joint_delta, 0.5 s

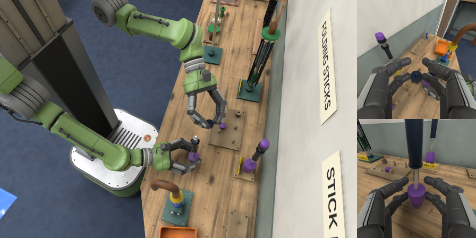R joints -4 -17 21 58 111 -38 -16, 519 -37 48, 76 57 -31, 60 -80 0, 29, tips 18 -23 147, 18 22 147, -18 23 147, -18 -23 146. L joints -7 -26 38 90 54 -66 65, 538 16 220, 62 -57 -53, -68 -73 0, 20, tips 18 18 147, 18 -18 146, -18 -19 147, -18 19 147. Torso joints 783. Base. Camera 633 -322 832, -26 43 -87, 88 48 -2

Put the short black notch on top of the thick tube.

R500502499498501500499501t500500500i500500500m500491497r500510498 L453520535495531429530501t500500500i500500500m500507498r500493498
